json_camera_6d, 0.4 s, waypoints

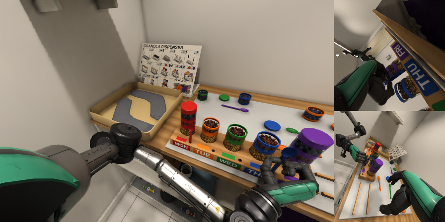R 563 82 203, -11 65 75, -63 -63 45, 69, tips 15 5 124, 24 89 125, 6 89 126, -10 40 66, -21 40 59. L 308 123 347, 38 -68 62, -92 -18 36, 0, tips 17 -35 106, 19 -55 108, 6 -43 70, -10 -41 63, -22 -40 57. Base. Head 29 31. Camera 439, -6 -79 -61
{"right": {"position": [0.563, 0.082, 0.203], "rotation": [-0.766, 0.426, -0.481, -0.634, -0.626, 0.455], "gripper": 0.069, "thumb": [0.015, 0.005, 0.124], "index": [0.024, 0.089, 0.125], "middle": [0.006, 0.089, 0.126], "ring": [-0.010, 0.040, 0.066], "little": [-0.021, 0.040, 0.059]}, "left": {"position": [0.308, 0.123, 0.347], "rotation": [0.131, 0.707, 0.695, -0.917, -0.180, 0.356], "gripper": 0.000, "thumb": [0.017, -0.035, 0.106], "index": [0.019, -0.055, 0.108], "middle": [0.006, -0.043, 0.070], "ring": [-0.010, -0.041, 0.063], "little": [-0.022, -0.040, 0.057]}, "base": [0.000, 0.000, 0.000], "head": [0.501, 0.544]}

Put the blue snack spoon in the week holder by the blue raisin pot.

{"right": {"position": [0.563, 0.082, 0.203], "rotation": [-0.766, 0.426, -0.481, -0.634, -0.626, 0.455], "gripper": 0.069, "thumb": [0.015, 0.004, 0.124], "index": [0.024, 0.089, 0.125], "middle": [0.007, 0.089, 0.126], "ring": [-0.010, 0.040, 0.066], "little": [-0.021, 0.040, 0.059]}, "left": {"position": [0.310, 0.137, 0.358], "rotation": [0.129, 0.707, 0.695, -0.922, -0.173, 0.347], "gripper": 0.001, "thumb": [0.017, -0.037, 0.105], "index": [0.019, -0.054, 0.107], "middle": [0.006, -0.043, 0.071], "ring": [-0.010, -0.041, 0.063], "little": [-0.022, -0.040, 0.057]}, "base": [0.000, 0.000, 0.000], "head": [0.501, 0.544]}
